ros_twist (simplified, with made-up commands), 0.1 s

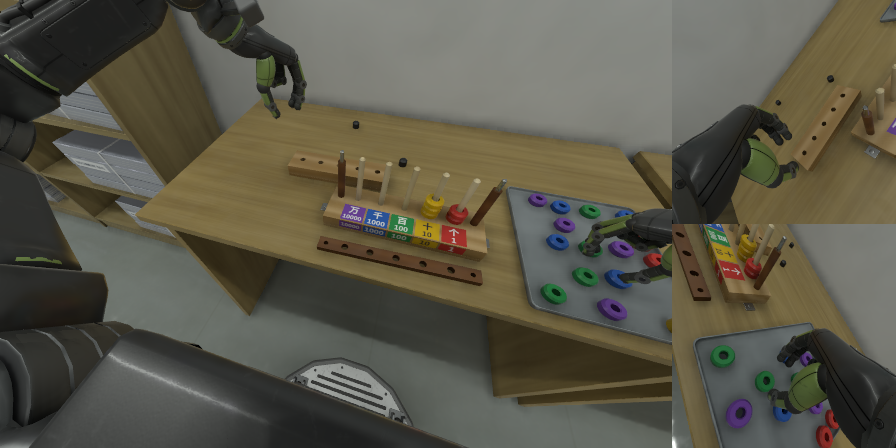R 421 -365 867, 2 1 -100, 76 64 2, 42, tips 15 18 125, 24 75 125, 6 75 126, -10 40 66, -21 39 59. L 516 252 1002, 2 -1 -100, -91 42 -3, 32, tips 15 -23 124, 24 -70 125, 6 -71 126, -10 -40 66, -21 -40 59. Base. Camera 93 21 1223, 60 18 -78, 29 -96 0

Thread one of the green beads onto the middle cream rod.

right_twist: {linear: {x: -0.006, y: 0.003, z: -0.080}, angular: {x: 0.00, y: 0.00, z: 0.00}}
right_gripper: {position: 0.042}
right_thumb: {thumb_x: 0.000, thumb_y: 0.000, thumb_z: 0.000}
right_index: {index_x: 0.000, index_y: 0.000, index_z: 0.000}
right_middle: {middle_x: 0.000, middle_y: 0.000, middle_z: 0.000}
right_ring: {ring_x: 0.000, ring_y: 0.000, ring_z: 0.000}
right_little: {little_x: 0.000, little_y: 0.000, little_z: 0.000}
left_twist: {linear: {x: 0.000, y: 0.000, z: 0.000}, angular: {x: 0.00, y: 0.00, z: 0.00}}
left_gripper: {position: 0.032}
left_thumb: {thumb_x: 0.000, thumb_y: 0.000, thumb_z: 0.000}
left_index: {index_x: 0.000, index_y: 0.000, index_z: 0.000}
left_middle: {middle_x: 0.000, middle_y: 0.000, middle_z: 0.000}
left_ring: {ring_x: 0.000, ring_y: 0.000, ring_z: 0.000}
left_little: {little_x: 0.000, little_y: 0.000, little_z: 0.000}
cmd_vel: {linear: {x: 0.000, y: 0.000}, angular: {z: 0.00}}
